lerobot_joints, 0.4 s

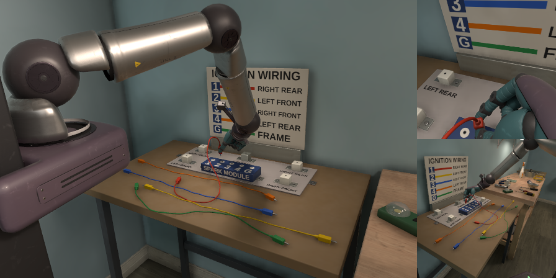R joints 36 80 26 69 59 27 -71, 685 -48 88, 2 65 -76, 100 -4 -2, 0, tips 14 35 124, 22 55 126, 6 45 62, -10 43 56, -22 42 50. Torso joints 881. Base. Camera -294 -489 503, 84 43 -33, 44 -90 -5
{"j1.pos": 36.0, "j2.pos": 80.4, "j3.pos": 26.3, "j4.pos": 68.7, "j5.pos": 59.3, "j6.pos": 27.5, "j7.pos": -71.1, "grip.pos": 0, "thumb_x.pos": 13.6, "thumb_y.pos": 34.8, "thumb_z.pos": 123.8, "index_x.pos": 22.1, "index_y.pos": 55.4, "index_z.pos": 126.3, "middle_x.pos": 6.1, "middle_y.pos": 45.1, "middle_z.pos": 62.4, "ring_x.pos": -10.1, "ring_y.pos": 43.4, "ring_z.pos": 55.7, "little_x.pos": -21.8, "little_y.pos": 41.7, "little_z.pos": 50.4, "t1.pos": 881.5, "forward.pos": 0.0, "left.pos": 0.0, "turn_left.pos": 0.0}

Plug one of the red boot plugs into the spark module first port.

{"j1.pos": 36.3, "j2.pos": 82.4, "j3.pos": 26.8, "j4.pos": 66.8, "j5.pos": 59.0, "j6.pos": 29.8, "j7.pos": -71.3, "grip.pos": 0, "thumb_x.pos": 20.3, "thumb_y.pos": 42.7, "thumb_z.pos": 121.8, "index_x.pos": 18.5, "index_y.pos": 44.5, "index_z.pos": 122.4, "middle_x.pos": 6.0, "middle_y.pos": 45.1, "middle_z.pos": 63.2, "ring_x.pos": -10.2, "ring_y.pos": 43.0, "ring_z.pos": 55.6, "little_x.pos": -21.2, "little_y.pos": 41.0, "little_z.pos": 51.1, "t1.pos": 881.6, "forward.pos": 0.0, "left.pos": 0.0, "turn_left.pos": 0.0}
